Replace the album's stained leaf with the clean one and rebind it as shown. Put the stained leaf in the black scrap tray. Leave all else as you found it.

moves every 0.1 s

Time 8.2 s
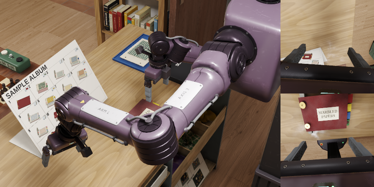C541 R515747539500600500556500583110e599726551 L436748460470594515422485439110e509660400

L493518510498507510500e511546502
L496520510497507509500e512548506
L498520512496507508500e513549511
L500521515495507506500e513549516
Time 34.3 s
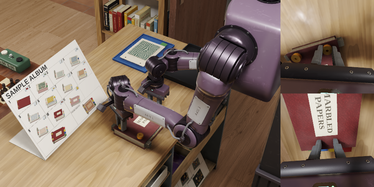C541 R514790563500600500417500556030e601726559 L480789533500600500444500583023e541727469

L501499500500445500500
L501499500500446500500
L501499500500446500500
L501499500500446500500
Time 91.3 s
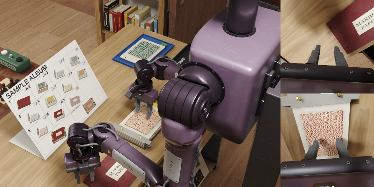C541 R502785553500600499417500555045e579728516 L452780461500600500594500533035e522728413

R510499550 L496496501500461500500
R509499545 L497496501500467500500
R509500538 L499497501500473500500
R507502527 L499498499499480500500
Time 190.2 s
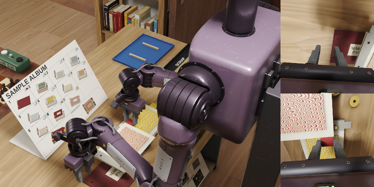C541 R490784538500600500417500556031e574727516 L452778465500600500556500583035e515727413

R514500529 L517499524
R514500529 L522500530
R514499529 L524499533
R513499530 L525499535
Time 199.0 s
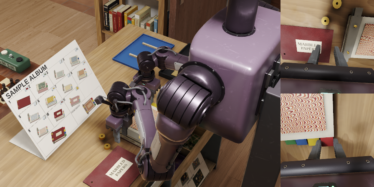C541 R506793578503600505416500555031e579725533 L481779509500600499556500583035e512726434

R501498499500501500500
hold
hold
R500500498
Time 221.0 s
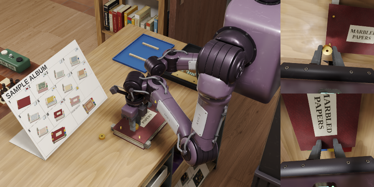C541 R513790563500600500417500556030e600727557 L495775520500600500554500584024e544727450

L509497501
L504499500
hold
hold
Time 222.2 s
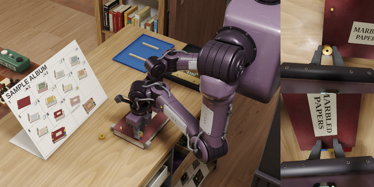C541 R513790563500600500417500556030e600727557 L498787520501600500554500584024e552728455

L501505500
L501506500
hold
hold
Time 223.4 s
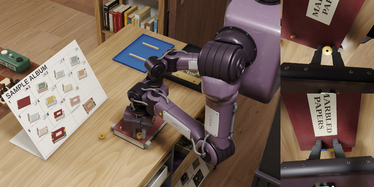C541 R513790563500600500417500556030e600727557 L498789520501600500592499462024e557728453

L500501499500552500500
L500501499501552500500
L500501499501552500500
L500501499500552500500
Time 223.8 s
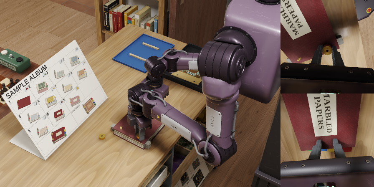C541 R513790563500600500417500556030e600727557 L498789520501600500547500412024e558728453

L500501499500552500500
L501501499500553500500
L501501499500553500500
L501501499500552500500
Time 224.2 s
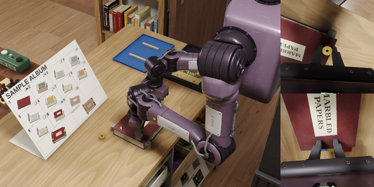C541 R513790563500600500417500556030e600727557 L498789520501600500470500405023e557728454

L500501499500552500500
L500501500500552500500
L500501500500552500500
L500501500500552500500
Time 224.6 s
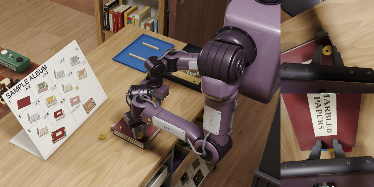C541 R513790563500600500417500556030e600727557 L498789520501600500407500462023e555728456

L500501500500552500500
L500501500501553500500
L500501499501553500500
L501501499500552500500
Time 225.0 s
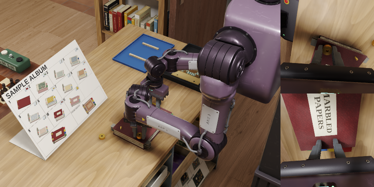C541 R513790563500600500417500556030e600727557 L498789520500600500408500540023e552728458

L501501499500552500500e493500505
L501501499500552500500e498500501
L501501499500552500500e498500500
L501501499500552500500e498499500
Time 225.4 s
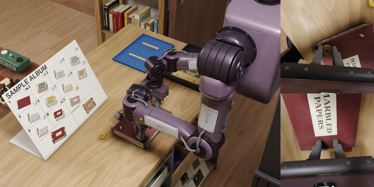C541 R513790563500600500417500556030e600727557 L498789520500600500454500589023e550729460

L501501499500553500500e498499500
L501501499500553500500e498499500
L501501499500552500500e499499500
L501501499500552499500e499499500
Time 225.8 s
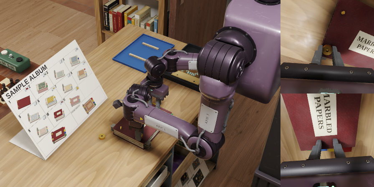C541 R513790563500600500417500556030e600727557 L498789520500600500539500592023e550729459

L501501499500552499500e498499501
L501501499500549500510e498500501
L501501499500531500500
hold
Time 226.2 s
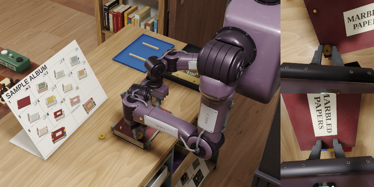C541 R513790563500600500417500556030e600727557 L498789520500600500582500557024e550729460

L501501499500502500500
hold
L500499500
L500499500500496500500
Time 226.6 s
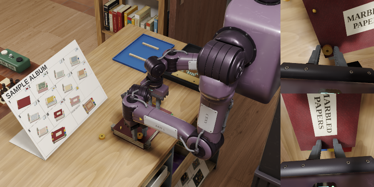C541 R513790563500600500417500556030e600727557 L498789520500600500583500556033e550729459

L500499500500477500500
L501499500500456500500
L501499500500447500500
L501500500500446500500
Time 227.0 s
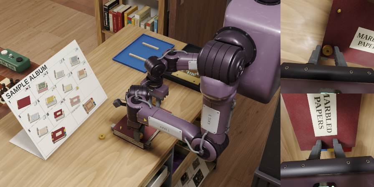C541 R513790563500600500417500556030e600727557 L498789520501600500531500595033e553729458

L501499500500446501500
L501499500499446501500
L501499500500445500500
L501500499500445500500
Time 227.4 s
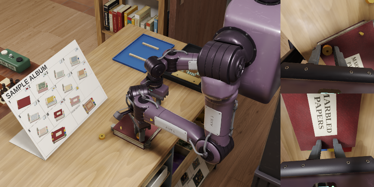C541 R513790563500600500417500556030e600727557 L498789520501600500450501586033e556728455

L501500500499446501500
L501500500499446501500
L501499499500446500500
L500499500500446500500
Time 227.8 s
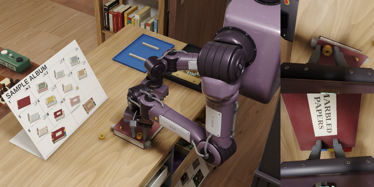C541 R513790563500600500417500556030e600727557 L498789520501600500402501521033e558728453

L500499501500446500500
L501500500499446501500
L501500500499446501500
L500499499500446500500
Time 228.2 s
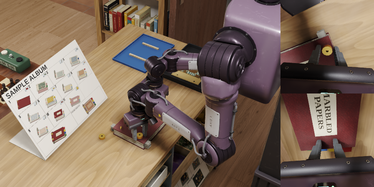C541 R513790563500600500417500556030e600727557 L498789520500600500413500451033e557728452

L500499499500445500500
L501499500499445500500
L501499500499446500500
L501500500500446500500e493500510
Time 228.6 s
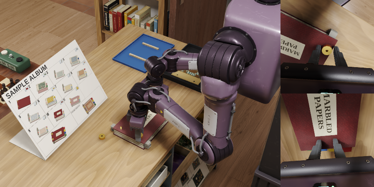C541 R513790563500600500417500556030e600727557 L498789520501600500489500401033e556728454

L501500500500446501500
L501499500499446500500
L501500500499446500500
L501499500500445500500
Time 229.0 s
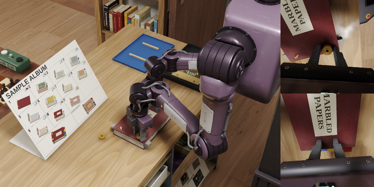C541 R513790563500600500417500556030e600727557 L498789520501600500558499418033e553728458

L501499500500445500500
L501500499499446500500e496500505
L501500500499446500500e498500500
L501499499499446500500e499500500
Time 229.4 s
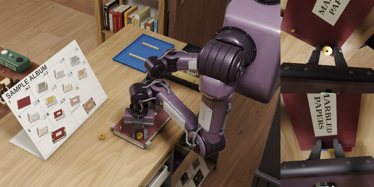C541 R513790563500600500417500556030e600727557 L498789520501600500599499488033e551728460

L500499500500446501500e499500501
L500499500500445501500e500500501
L501499500500445500500e500500501
L501499499500449500500e499499502
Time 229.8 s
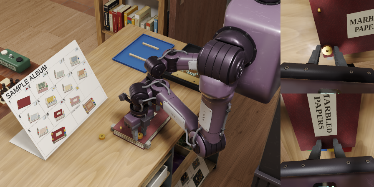C541 R513790563500600500417500556030e600727557 L498789520501600500576500565033e551728460

L501500499500468500500
hold
hold
hold
L501499500500500500467
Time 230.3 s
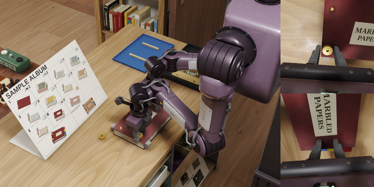C541 R513790563500600500417500556030e600727557 L498789520501600500555500584033e551728461

hold
hold
hold
hold
hold
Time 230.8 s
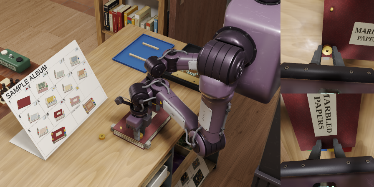C541 R513790563500600500417500556030e600727557 L498789520501600500554499584025e551728461

L500500500500513500500
L500500500500535500500
L500500500500550500500
L500500499500554500500
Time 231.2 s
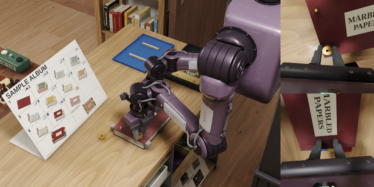C541 R513790563500600500417500556030e600727557 L498789520501600500580499560025e552728458

L500500499500554500500
L500500500500554500500
L501500500501554500500
L501500500501555500500
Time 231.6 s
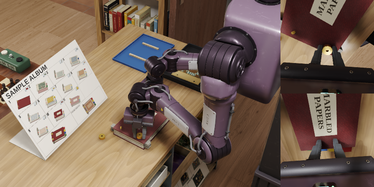C541 R513790563500600500417500556030e600727557 L498789520501600500596499471025e555728454

L501500500500554500500
L501500500500554500500
L501500500500555500500
L501500500500555500500
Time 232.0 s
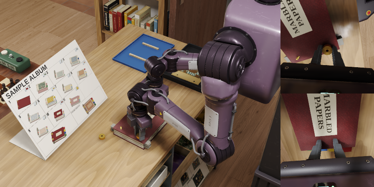C541 R513790563500600500417500556030e600727557 L498789520500600499543499410025e556728452

L501500500500554500500
L501500499501554499500
L501500499501554499500
L501500499500555500500
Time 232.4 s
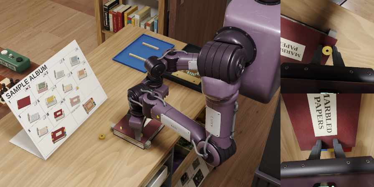C541 R513790563500600500417500556030e600727557 L498789520501600500462500408025e558728453

L501500499500554500500
L501500499500554500500
L501500499500554500500
L501500499501554500500e493501510
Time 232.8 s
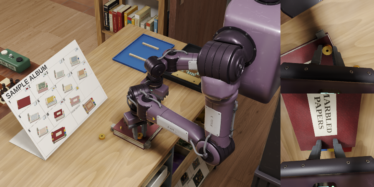C541 R513790563500600500417500556030e600727557 L498789520500600499406500466025e557728454

L501500499501554499500
L500500499500555500500
L500500499500555500500
L500500499500554500500
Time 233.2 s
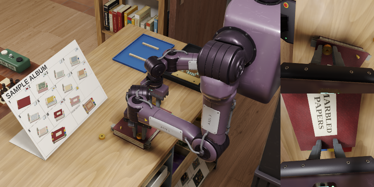C541 R513790563500600500417500556030e600727557 L498789520501600500412500548025e553729458

L500500499500554500500
L500500499500554500500e492499504
L500500499500554500500e497499500
L500500499500554500500e498500500
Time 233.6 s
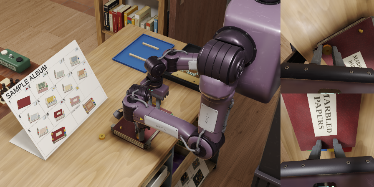C541 R513790563500600500417500556030e600727557 L498789520501600500476500597025e550728459

L500500499500554500500e499500500
L500500499500555500500e498500501
L500500500501555500500e498500501
L500500500501554500500e499500500
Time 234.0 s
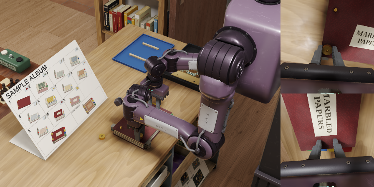C541 R513790563500600500417500556030e600727557 L498789520500600499556500583025e550728459

L500500500501542500510
L500500500500520500508
hold
hold
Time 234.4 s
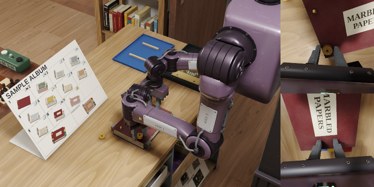C541 R513790563500600500417500556030e600727557 L498789520500600499583500556035e549728460

L501499500501500500500
Le503500499
L501500499500487500500
L501500500500465500500
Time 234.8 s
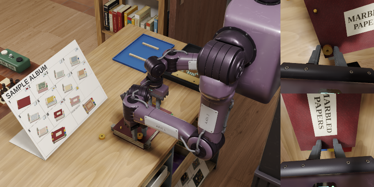C541 R513790563500600500417500556030e600727557 L498789520500600500578500562033e551729459

L501499500500450500500
L501499500500446500500
L501499500500445500500
L501500500499445500500
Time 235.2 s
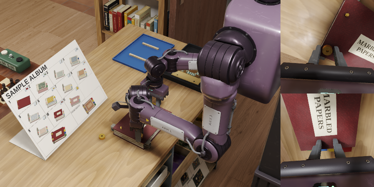C541 R513790563500600500417500556030e600727557 L498789520501600500521500598033e555728457

L501499500499446501500
L501499500499446501500
L500500500500446501500
L500500500500446501500
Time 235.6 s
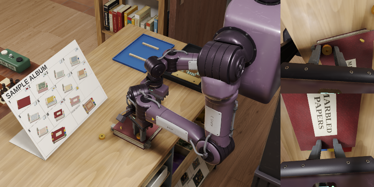C541 R513790563500600500417500556030e600727557 L498789520501600500433501574033e557728454

L501500499500446500500
L501499499500446500500
L501499500499446500500
L501499500499446500500
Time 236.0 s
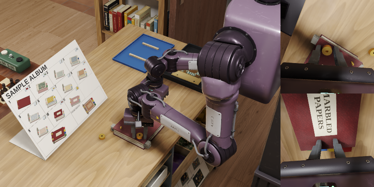C541 R513790563500600500417500556030e600727557 L498789520501600500400501501033e558728453

L501500500500446501500
L501500500500445501500
L500499500499445500500
L500499500499446500500
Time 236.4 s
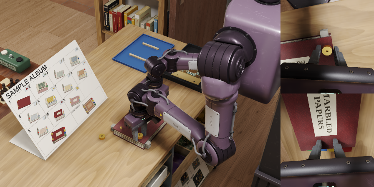C541 R513790563500600500417500556030e600727557 L498789520501600500433500426033e557728453

L501500500500446500500
L501500499500446500500
L501499500499446500500
L501499500499446500500e491500512
